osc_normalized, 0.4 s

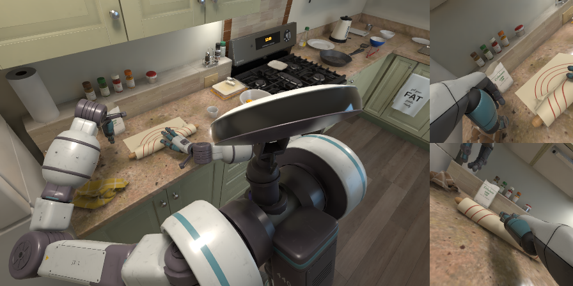R 675 -64 918, 42 1 -91, 91 3 42, 35, tips 72 128 92, 38 177 119, 6 190 125. L 789 195 1079, 1 0 -100, -98 18 -1, 28, tips 21 -34 154, 30 -82 155, 6 -82 154. Base. Camera -66 287 1796, 55 -45 -71, -60 -80 4

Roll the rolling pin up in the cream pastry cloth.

[0.001, 0.000, -0.059, 0.000, 0.000, 0.000, 0.40, 0.000, 0.000, 0.000, 0.000, 0.000, 0.000, 0.000, 0.000, 0.000, 0.000, 0.000, 0.000, 0.000, 0.000, 0.000, 0.52, 0.000, 0.000, 0.000, 0.000, 0.000, 0.000, 0.000, 0.000, 0.000, 0.000, 0.000, 0.000]
